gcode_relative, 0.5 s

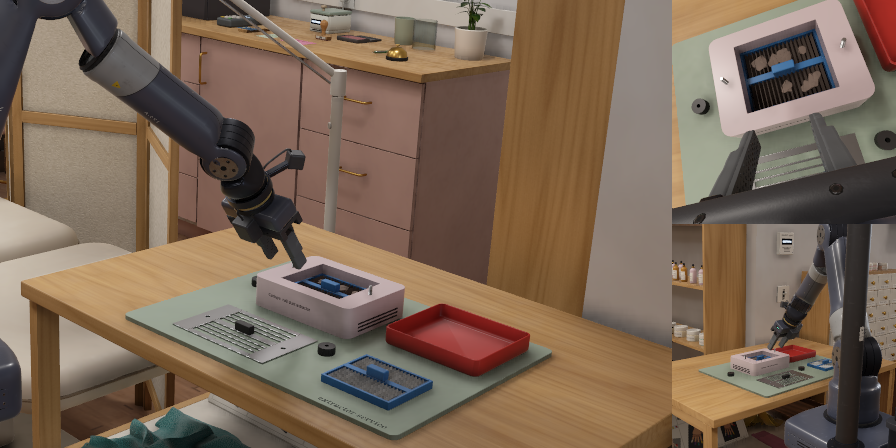R 578 -125 123, 57 7 -82, 12 -99 0, 49. Camera -476 -1352 688, 65 69 -30, 74 -67 6

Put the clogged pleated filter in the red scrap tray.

G91 G1 X69.8 Y-3.6 Z-5.1 A0.0 B-2.7 C-0.1 S49.4
